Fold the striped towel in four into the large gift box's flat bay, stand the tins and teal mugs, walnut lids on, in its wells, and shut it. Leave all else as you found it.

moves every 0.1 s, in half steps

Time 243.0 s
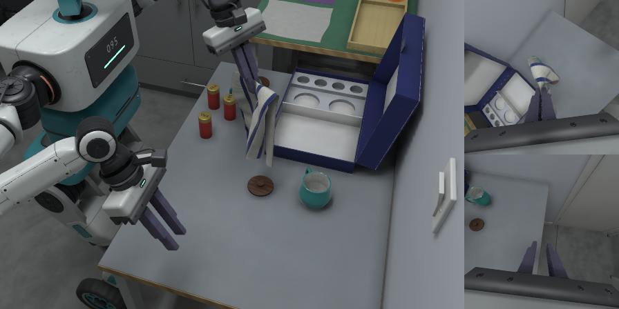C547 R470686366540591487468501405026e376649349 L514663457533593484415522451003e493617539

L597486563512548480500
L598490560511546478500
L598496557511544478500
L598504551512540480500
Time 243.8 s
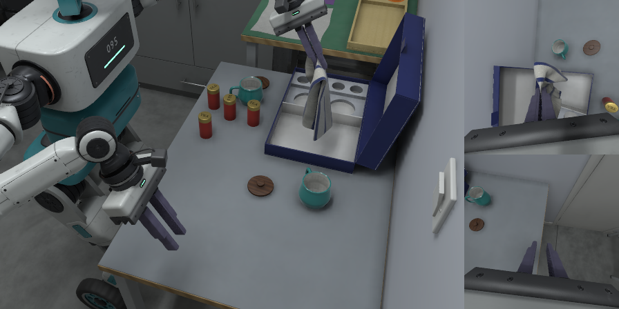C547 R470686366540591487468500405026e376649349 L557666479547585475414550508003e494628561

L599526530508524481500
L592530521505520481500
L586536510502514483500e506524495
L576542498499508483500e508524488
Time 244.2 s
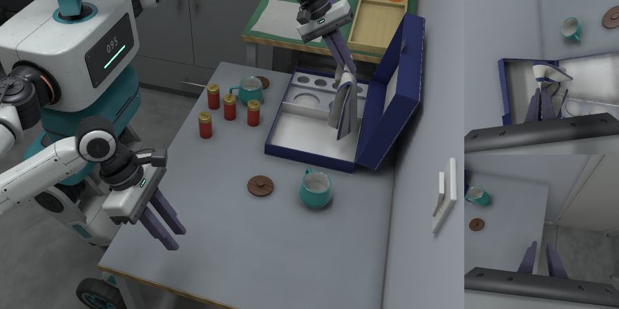C547 R470686366540591487468500405026e376650349 L577673483553580471422559520003e495634561

L565546485495504484500
L550552482493502485500
L531556488494500487500
L490558500498500494500
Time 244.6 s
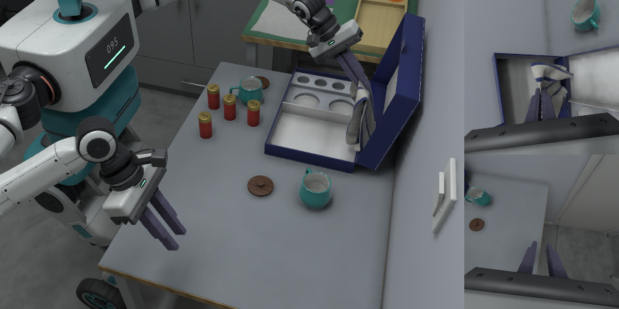C547 R470686366540591487468500405026e376650349 L586685480560573468429567519003e497641559

L452558513
L434558520501500504500
L432560521502500509500
L434560520505500509500
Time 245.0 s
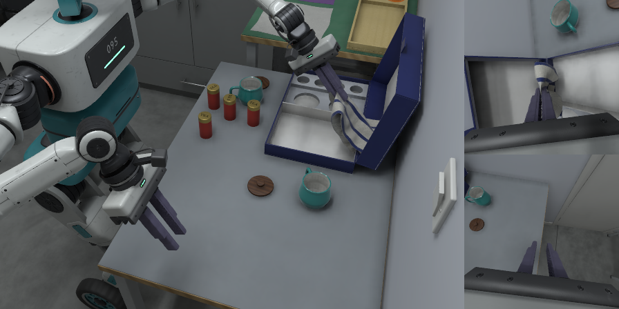C547 R470686366540591487468501405026e376650349 L572698485558575469427565519003e494645569

L435562522506500511500
L437560520506500511500
L438558519506502511500
L443556518506502511500e492508519
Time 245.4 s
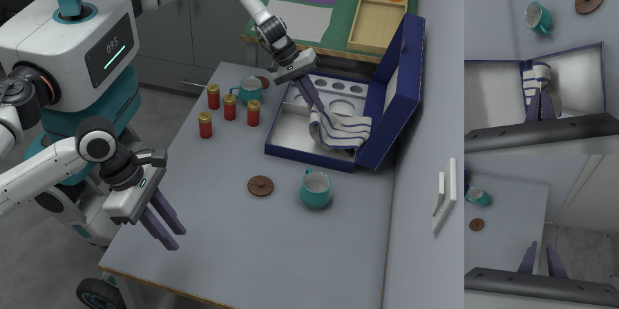C547 R470686366540591487468500405026e376650349 L558711489552580472422559523003e491649575

L449556516506500511500e493506513
L452554513505500509500
L454554514505500509500
L458550511505500509500
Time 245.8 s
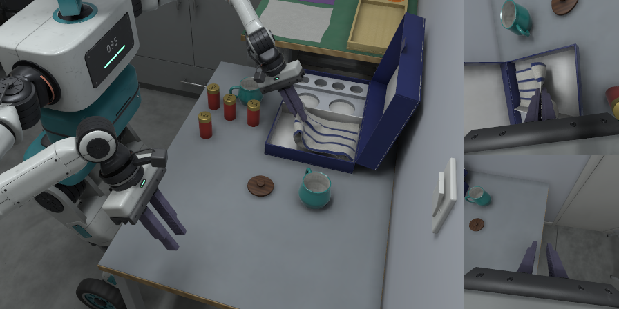C547 R470686366540591487468500405026e376649349 L548722492547585475418552525003e490651578

L459546510505500509500
L468538508502500506500
L479530506
L490516503
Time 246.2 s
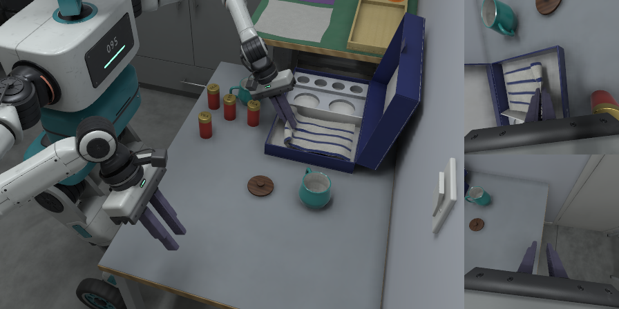C547 R470686366540591487468500405026e376649349 L542730494544587476417549525003e489654579

L497504500
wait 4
L500500500500500500515
L498498501
L490488503503500503500
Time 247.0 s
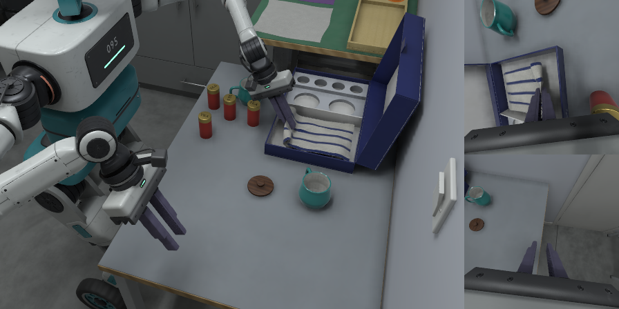C547 R470686366540591487468500405026e376649349 L541730494544587476416549525003e489654579

L479476506503500507500
L472470510506502511500
L470464511509500514500
L479450506511500520500
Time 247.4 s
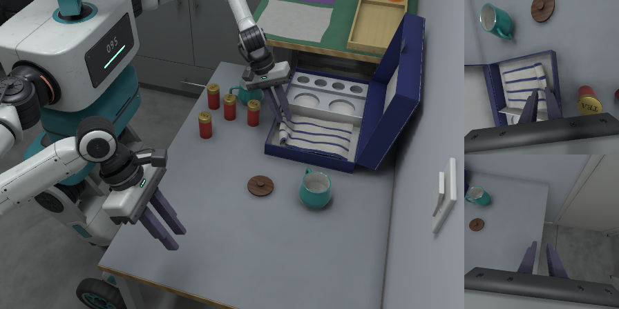C547 R470686366540591487468500405026e376649349 L536722496536591481413540528018e489651580

L491434502512500521500
L506426498513500523500e518454462
L512426496513500523500
L513436494511500520500
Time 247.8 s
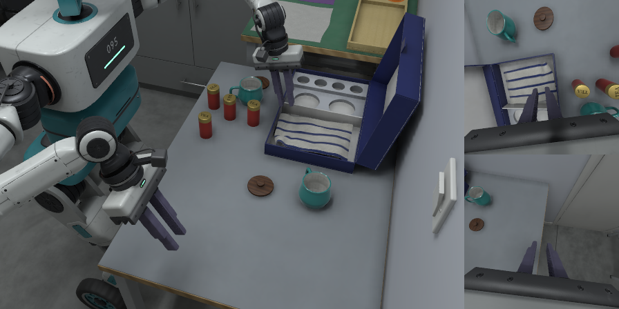C547 R470686366540591487468500405026e376650349 L537706495520597489408523531018e492642573

L509454495507500515500
L504478499
L503494500501500502500
hold
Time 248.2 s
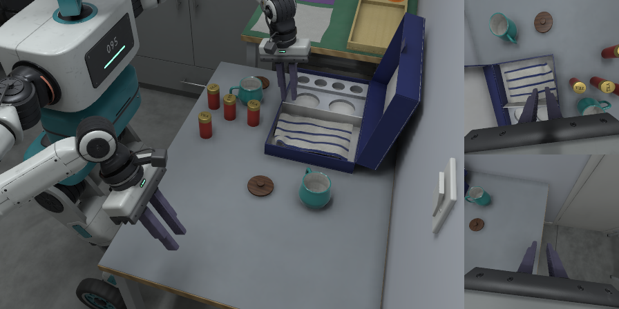C547 R470686366540591487468500405026e376650349 L538702495515599492407517531018e494639568

hold
hold
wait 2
L483504498495480497540
L463506496489460493540
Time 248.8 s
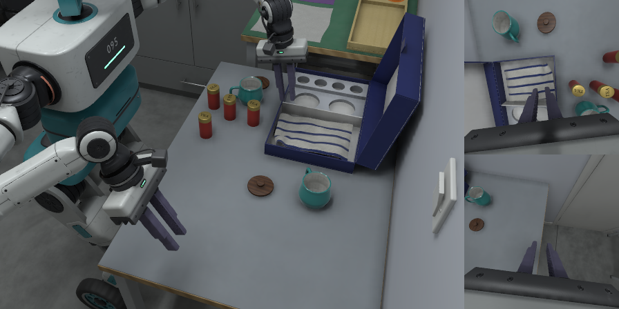C547 R470686366540591487468500405026e376650349 L535703495518598491404519521018e494639569

L446510497487444490540
L438512496483432488540
L433512497480426488540
L432512499480424488524
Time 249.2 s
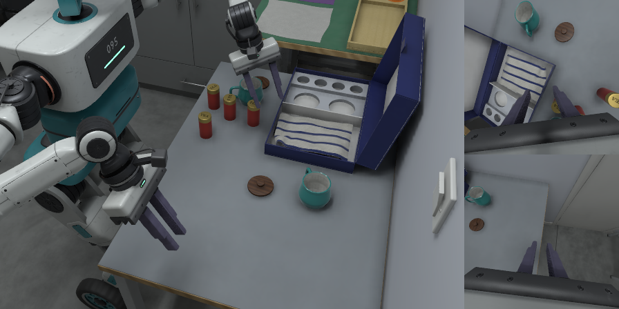C547 R470686366540591487468500405026e376650349 L522705494532594491409528470065e491640575

L432512499481424490500e505498491
L432512499481426490500
L433512500480424488500
L430514500480424488500
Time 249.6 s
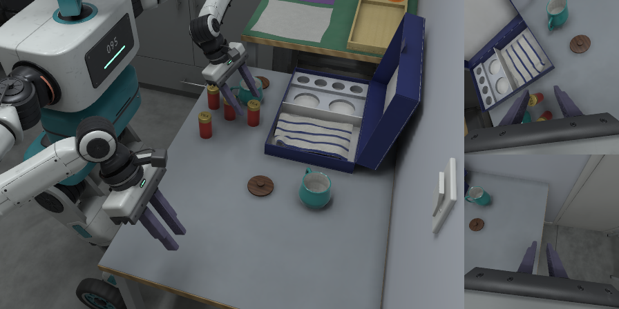C547 R470686366540591487468500405026e376650349 L507708494544590498443527422065e493641570

L430512500480424488500
L430512500481424490500e523496411
L429514501480424491500e515466401
L427514502480424488500e507438394
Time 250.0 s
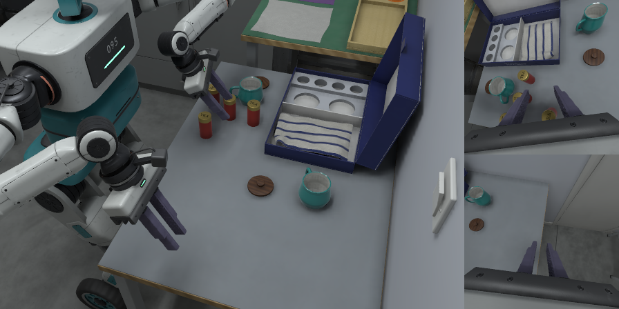C547 R470686366540591487468500405026e376650349 L491711494549586512496516401065e498639551

L427512502480426488500e492432385
L428512504481428490500e483446390
L441510504485438491500e481456413
L456508503488452494500e483474441
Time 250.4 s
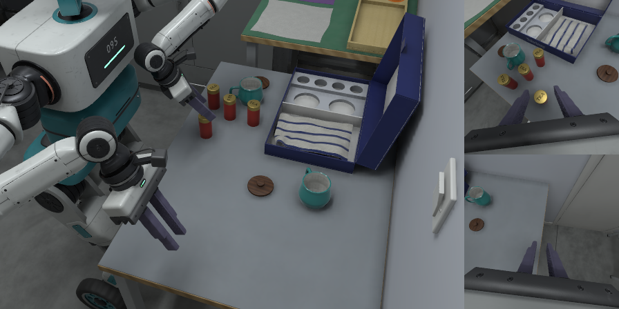C547 R470686366540591487468500405026e376649349 L478713495548584525543502410065e495627528

L474506500493474498500e493494472
L492502499e498498494
Le500498503
hold
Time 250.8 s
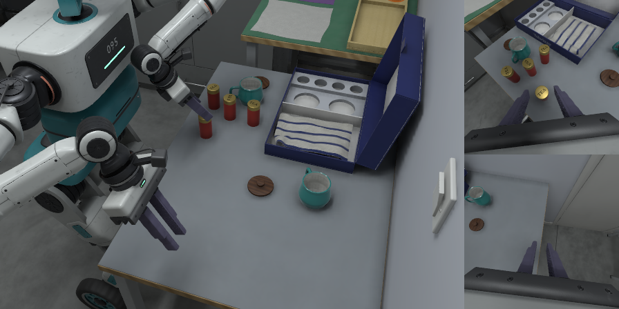C547 R470686366540591487468500405026e376650349 L475713495546585527550500413065e494626524

hold
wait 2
L504520502
L507538505
L508546507
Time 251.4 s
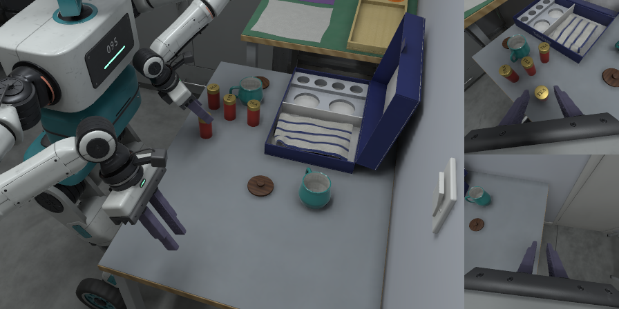C547 R470686366540591487468500405026e376650349 L476717496546585527550500413065e495629524

L509546505
L508538504
L505528503498500501500
L503516503
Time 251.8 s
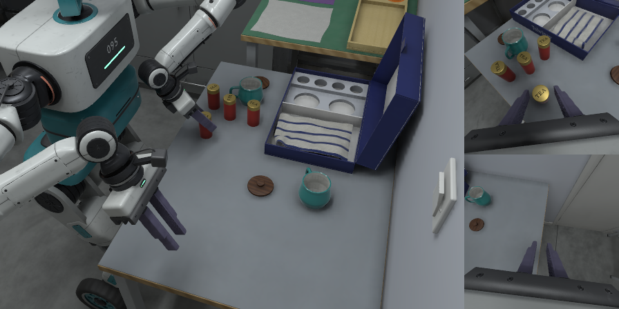C547 R470686366540591487468500405026e376650349 L478726496546585526550500413065e496634524

hold
hold
L499500498500500500460
L500500500500500500460
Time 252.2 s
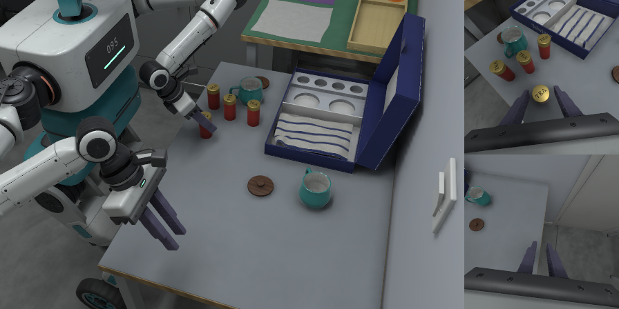C547 R470686366540591487468500405026e376650349 L478727497546585526550500413065e496634524

L500500500500500500460
hold
hold
L500500500500500500460
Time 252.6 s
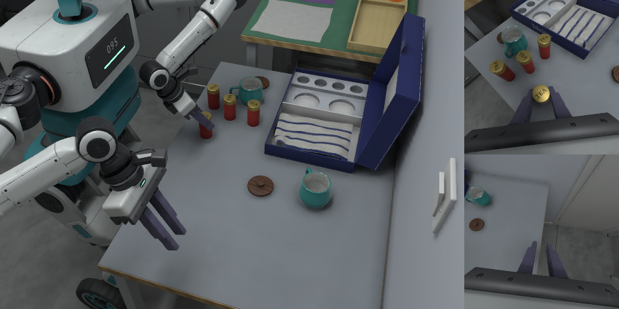C547 R470686366540591487468500405026e376650349 L478727497546585526550500413039e496634524

L500500500500500500490
L500500500500500500490
L500500500500500500490
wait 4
L500476500
L502450499
L502430499
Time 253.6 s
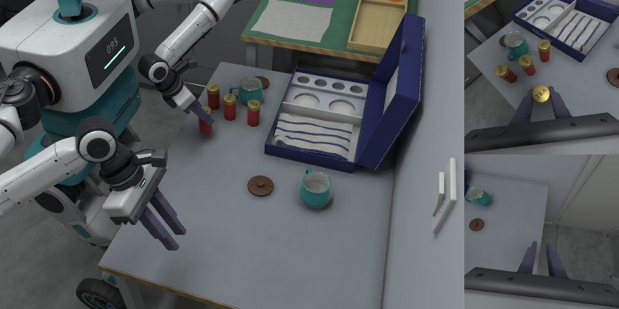C547 R470686366540591487468500405026e376650349 L478719496546585526550500413039e496631526

L505416503
L527414511502502499500
L556424521502504499500
L588452532500506500500
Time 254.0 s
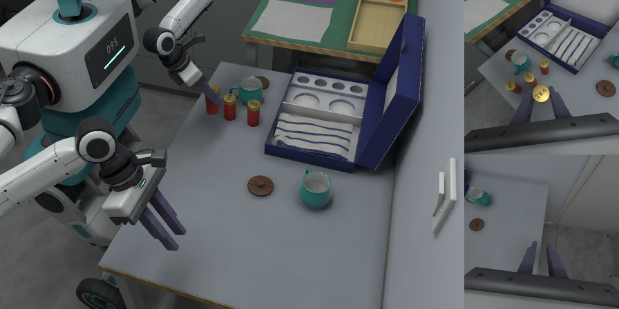C547 R470686366540591487468501405026e376650349 L487702500546585525548500412039e494621539

L615480540500510500500
L627496546502512499500
L629500545500512497500e481518600
L629500545500510497500e478516587
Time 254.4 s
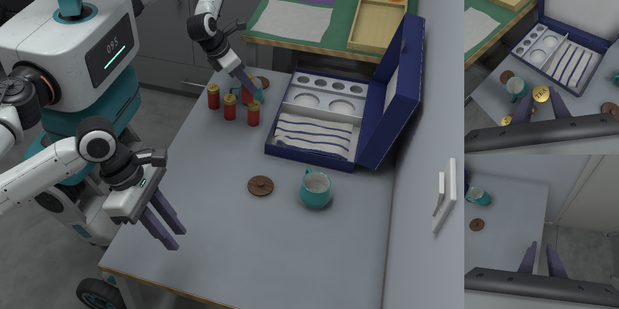C547 R470686366540591487468501405026e376650349 L514701509547585522541500409039e491624565

L630498546500512497500e477518570
L630500546500512497500
L629500545500512497500
L627502546500512497500
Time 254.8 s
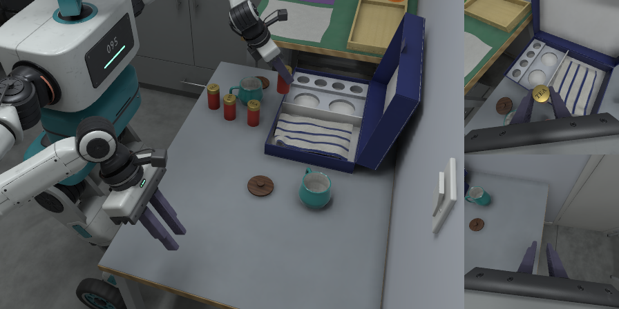C547 R470686366540591487468500405026e376650349 L542701519549585518533500406039e487628577

L630500546500512497500
L630500546499510498500e501512504
L631500543499510498500e510508487
L629500542500512497500
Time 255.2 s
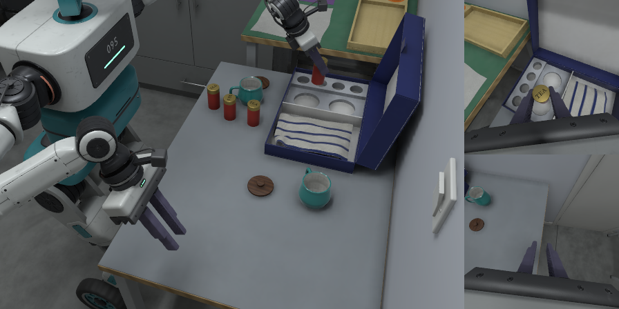C547 R470686366540591487468500405026e376650349 L570701530550585513526500403039e487631578

L628502543500512497500
L625508543500512497500
L617518536500510497500
L592542528500506497500
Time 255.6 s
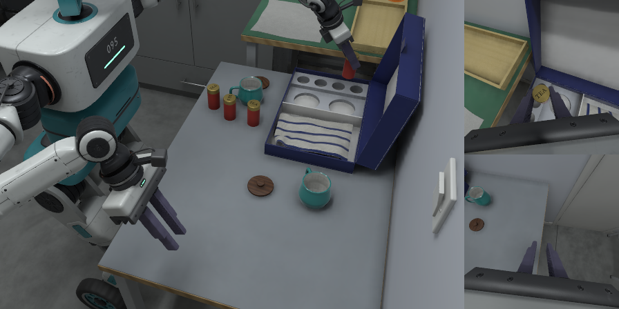C547 R470686366540591487468500405026e376650349 L595704539551585509518500402039e493637569

L564562518502504496500
L540564508
L525550503
L512528498
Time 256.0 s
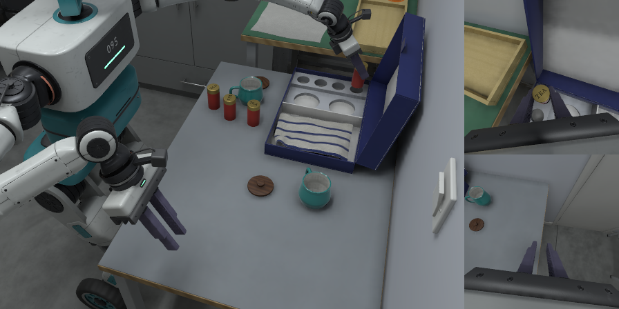C547 R470686366540591487468500405026e376650349 L603715542552585509517500401039e497646560

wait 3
L500500500
hold
hold
L500502500
L502506499498500501500
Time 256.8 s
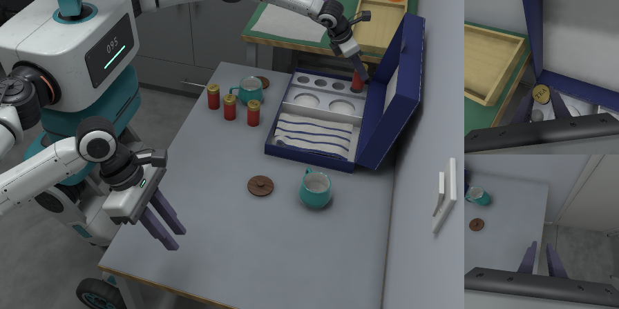C547 R470686366540591487468500405026e376650349 L603716542552585509517500401039e497647559

L502508499
L500510500
L500510500
L500510500
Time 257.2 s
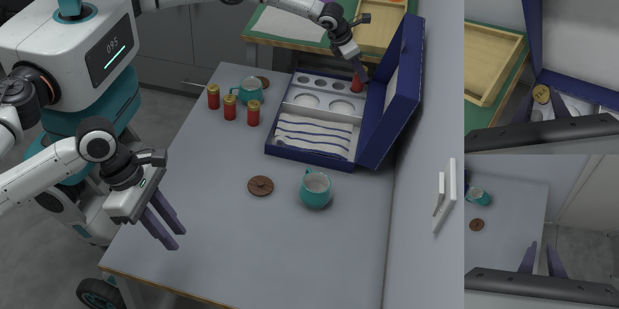C547 R470686366540591487468500405026e376650349 L603718542552585509517500401039e497648558

L500508500
L500506500
L500506500
L500506500
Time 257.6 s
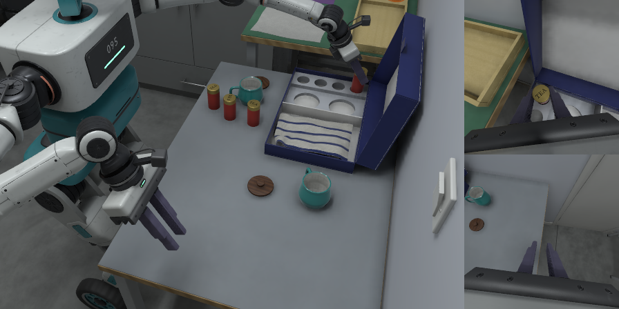C547 R470686366540591487468500405026e376650349 L603720542552585509517500401039e498649558

L498506501
L498508501
L500510500
L500510500
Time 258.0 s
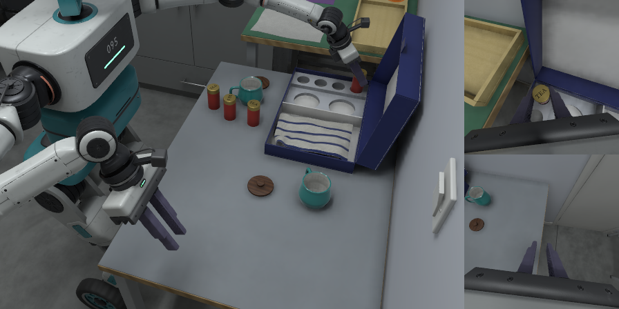C547 R470686366540591487468500405026e376650349 L603722542552585509517500401039e498650558

L500510500
L500510500
L502508499
L502508499
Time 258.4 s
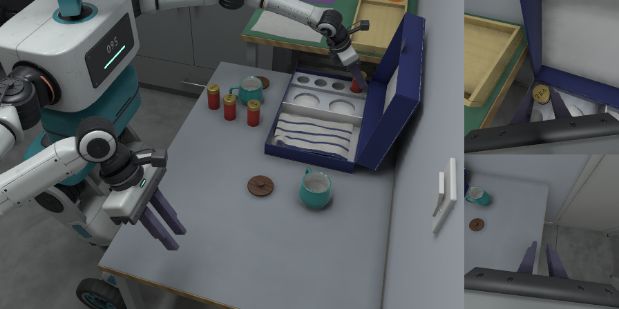C547 R470686366540591487468500405026e376650349 L603724542552585509517500401039e498651557

L499510498
L499510498
L498508501
hold
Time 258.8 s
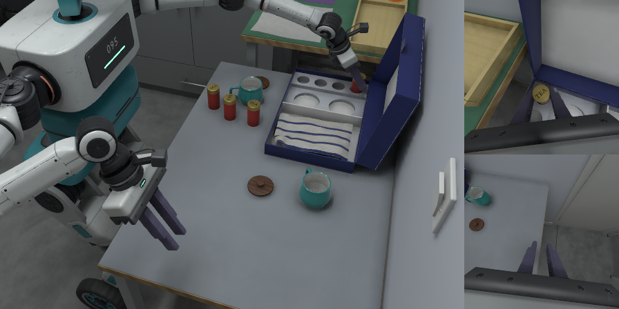C547 R470686366540591487468500405026e376650349 L603725542552585509517500401039e498652557

hold
L500502500501500502510
hold
hold
hold
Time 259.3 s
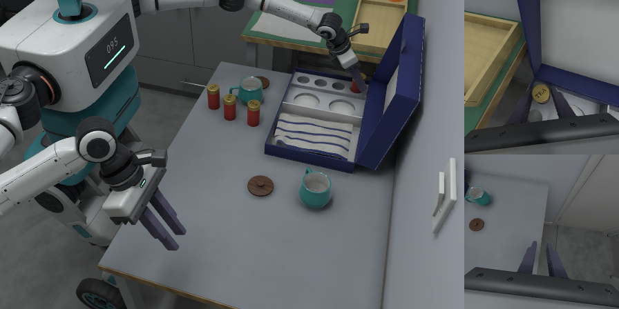C547 R470686366540591487468500405026e376650349 L603726541552585509517500401049e498652556

L498488501
L497468500
L483450495
L462438485498500501500
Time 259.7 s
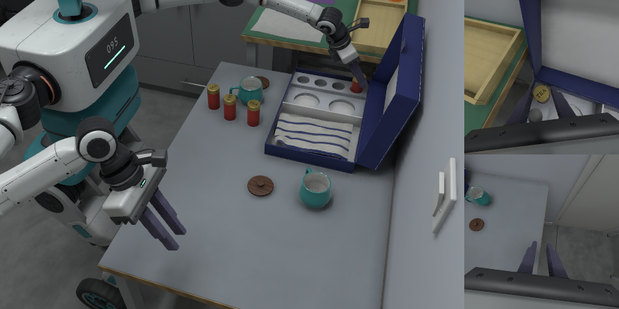C547 R470686366540591487468500405026e376650349 L602720541552585509517500401049e497648560

L433450477498500504516
L404476467498500507500e472450564
L386496458499500508500e470460558
L378502455499500508500
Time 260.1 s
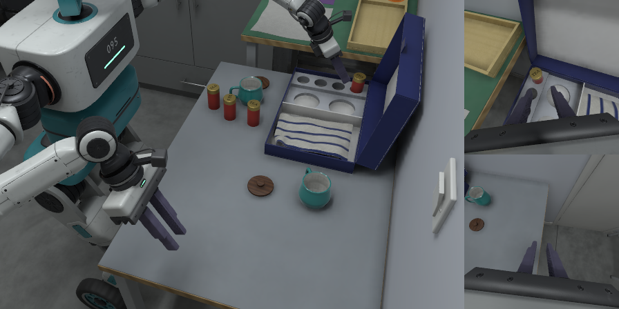C547 R470686366540591487468500405026e376650349 L583713534549587508517500401049e491638574

L375504454499500508500
L375502454499498508500
L375502454498498510500
L375502454498500510500
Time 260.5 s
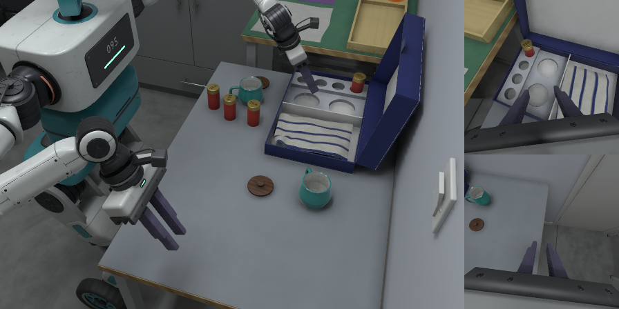C547 R470686366540591487468500405026e376650349 L556713524545589508518500402065e487635581

L375502454499500508500e494486505
L375502454500500510500e501484494
L380502453500500510500e506484488
L388502457499500508500
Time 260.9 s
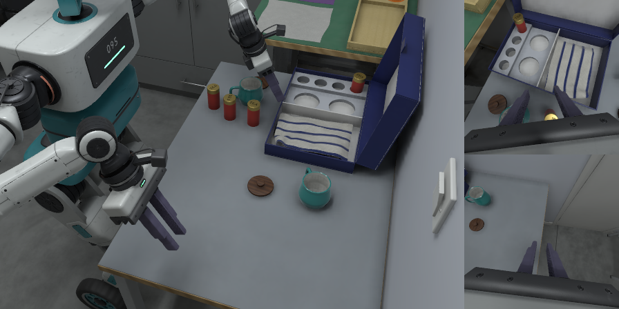C547 R470686366540591487468500405026e376650349 L529713515540591507517500401065e486633581

L404502464499500508500
L430502474
L458502483
L481502492500500503500
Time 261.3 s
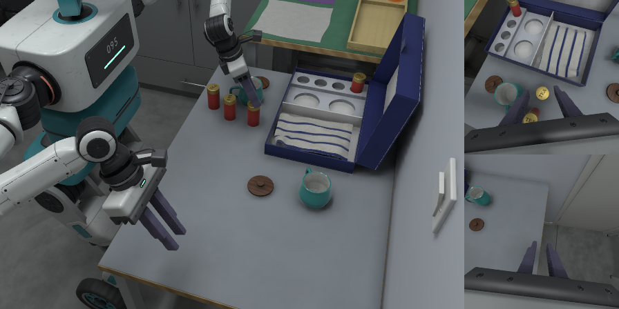C547 R470686366540591487468500405026e376650349 L514713509538592507517500402065e488631577

hold
hold
hold
hold
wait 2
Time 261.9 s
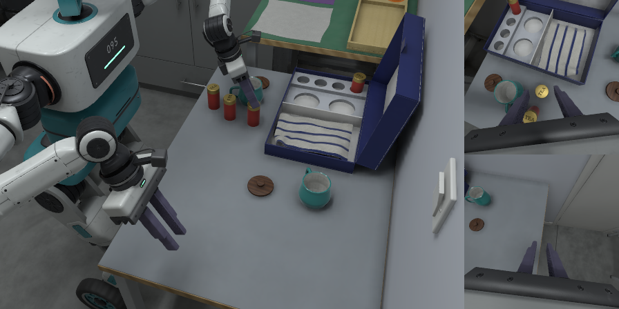C547 R470686366540591487468500405026e376650349 L513713509537593507517500402065e488631577

L503518500
L506538501
L508548501
L507546499e507514497
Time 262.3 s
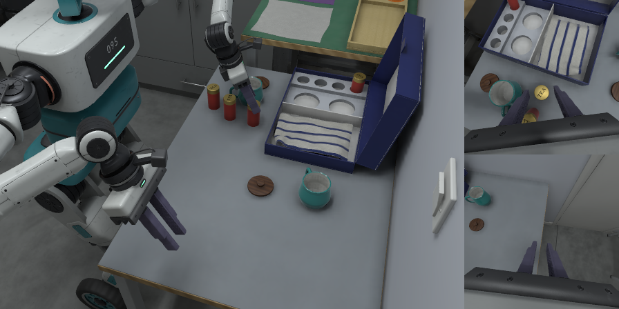C547 R470686366540591487468500405026e376650349 L514720509536593507517500402065e490635576

L506540501
L503530500
L501516502
hold
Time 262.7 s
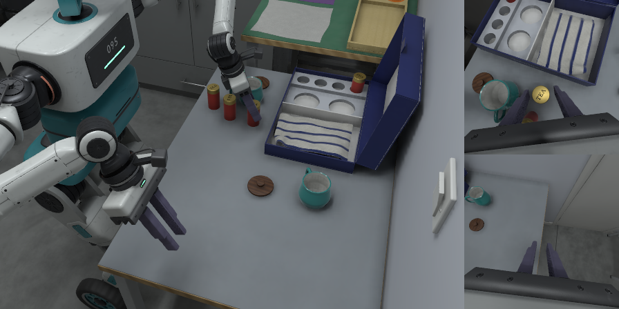C547 R470686366540591487468500405026e376650349 L515727509537593507517500402065e491637575

hold
L500500500498500501460
L502500499498500501460
L500500500500500500460
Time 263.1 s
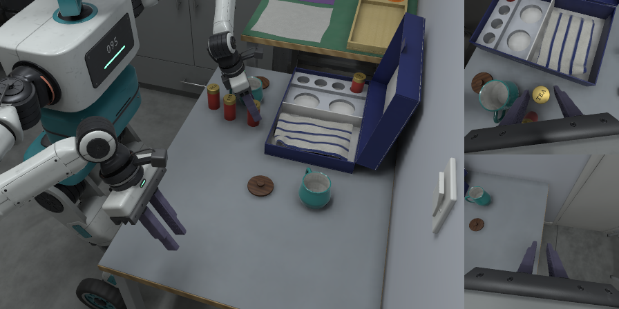C547 R470686366540591487468500405026e376650349 L515727509536593506517500402062e490637575

L500500500502502499460
L500500500500502500460
L500500500500500500500
hold
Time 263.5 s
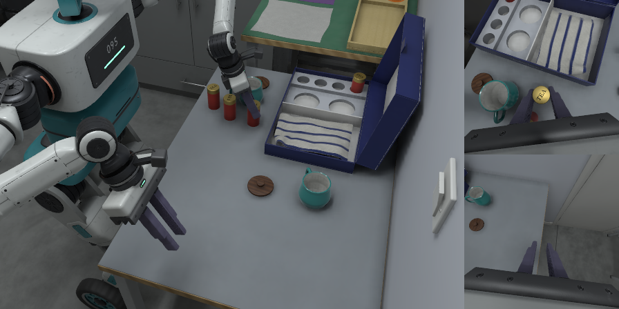C547 R470686366540591487468500405026e376650349 L515727509536593506517500401039e490637575

hold
hold
hold
L500480500
L503458500
